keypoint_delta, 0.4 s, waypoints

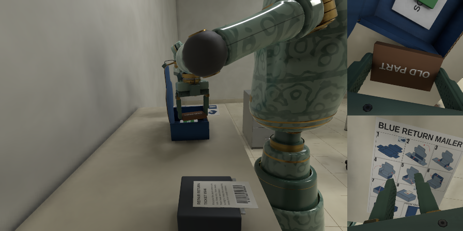R 29 211 1151, 0 100 0, -30 0 96, 28. L 55 232 732, -1 100 0, 98 1 20, 89. Base. Camera 349, -2 30 95, 100 7 0

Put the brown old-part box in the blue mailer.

R500500500 L490511637498500475503501528 B500500500
